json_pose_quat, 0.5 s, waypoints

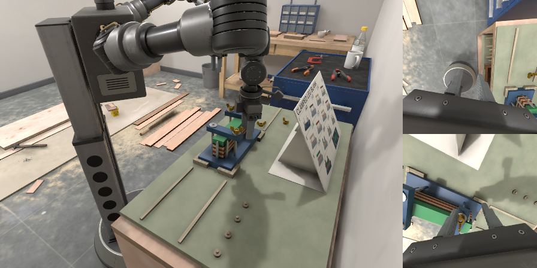R 434 -375 177, 0 1 -100, -20 -98 -1, 54. L 530 178 215, 0 0 -100, 40 -92 0, 32. Base. Camera 93 -975 600, 24 81 -54, 95 -30 -2
{"right": {"position": [0.434, -0.375, 0.177], "rotation": [0.004, -0.995, 0.102, 0.001], "gripper": 0.054}, "left": {"position": [0.530, 0.178, 0.215], "rotation": [0.000, 0.979, 0.203, 0.001], "gripper": 0.032}, "base": [0.000, 0.000, 0.000]}

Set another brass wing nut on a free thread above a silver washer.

{"right": {"position": [0.437, -0.382, 0.228], "gripper": 0.050}, "left": {"rotation": [0.000, 0.979, 0.205, 0.001]}, "base": [0.000, 0.000, 0.001]}
